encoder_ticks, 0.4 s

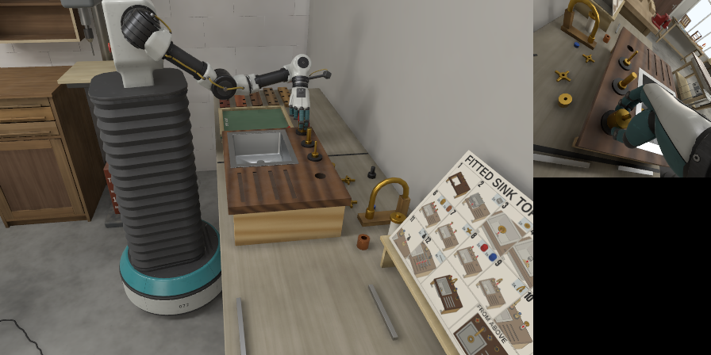R joints 45 -3 54 -39 -110 102, 545 -307 186, 0 0 -100, -34 -94 0, 28, tips 15 25 124, 24 67 126, 6 68 125, -10 43 56, -22 42 51. Torso joints 445. Base. Camera 4 -1527 786, 26 80 -54, 95 -31 1
2565,2011,2659,1603,792,3209,28,15,25,124,24,67,126,6,68,125,-10,43,56,-22,42,51,445,0,0,2048

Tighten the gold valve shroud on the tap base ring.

2546,2011,2694,1595,811,3147,33,15,21,124,24,71,126,6,71,125,-10,43,56,-21,42,51,445,0,0,2048
